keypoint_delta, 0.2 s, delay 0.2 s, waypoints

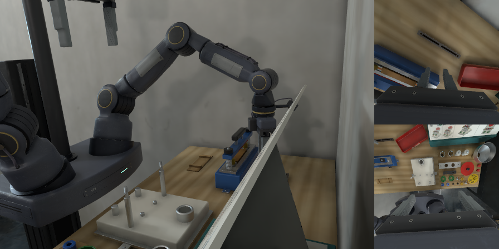R -181 -33 549, 0 100 0, -44 0 -90, 110. L 214 324 803, -1 100 0, -3 0 -100, 32. Base. Camera 445, -2 26 97, 100 7 0

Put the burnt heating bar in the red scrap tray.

R500500500 L554558489548499527455499474 B501500501
